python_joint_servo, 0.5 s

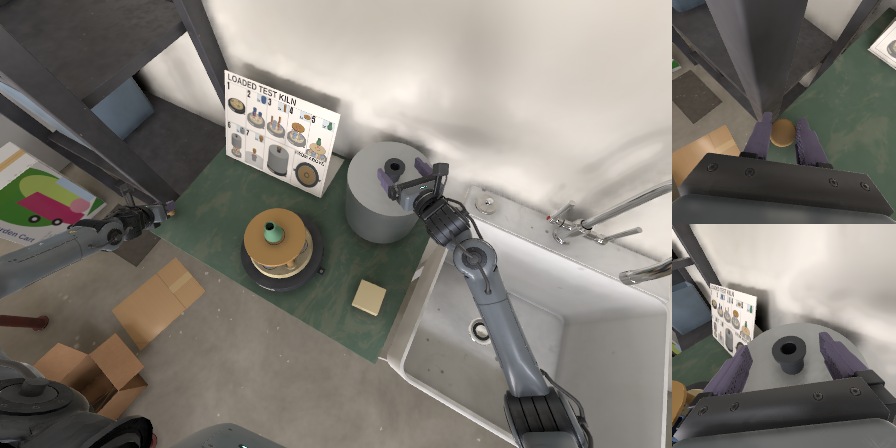R joints 29 19 -39 90 -19 -24 -143, 656 5 285, 74 60 -32, 63 -78 0, 94. L joints 6 73 -52 67 0 -9 -81, 423 712 47, 60 30 -74, 45 -89 -1, 34. Torso joints 550. Base. Head 20 66. Camera 216 20 860, 38 14 -91, 34 -94 0
right.servo_j([0.513, 0.337, -0.684, 1.571, -0.329, -0.421, -2.493])
right.gripper.move(0.094)
left.servo_j([0.104, 1.267, -0.911, 1.169, 0.003, -0.155, -1.414])
left.gripper.move(0.034)
torso.move(0.550)
base.move(0.000, 0.000, 0.000)
head.move(0.347, 1.151)

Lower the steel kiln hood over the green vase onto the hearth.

left.servo_j([0.093, 1.414, -0.902, 1.374, -0.013, -0.133, -1.441])
left.gripper.move(0.025)
base.move(0.000, 0.000, -0.001)
head.move(0.346, 1.151)
